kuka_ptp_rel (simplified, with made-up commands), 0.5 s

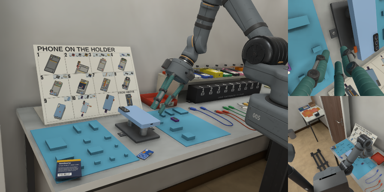R joints 95 -20 37 130 60 42 -107, 278 -392 65, 54 14 -83, 58 65 49, 28. Torso joints 746. Base. Camera 647 439 390, -34 -89 -30, -94 32 10

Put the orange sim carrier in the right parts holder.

PTP_REL {A1 -0.26, A2 3.46, A3 7.44, A4 -4.04, A5 1.33, A6 15.67, A7 11.35}
